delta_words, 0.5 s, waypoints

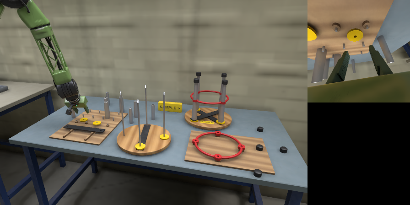R -447 528 1186, 2 81 59, -100 0 3, 55. Base. Camera 584, -1 37 93, 100 2 0

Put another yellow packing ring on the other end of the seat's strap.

R right 1 down 47 near 1 ccw 1 B500500500
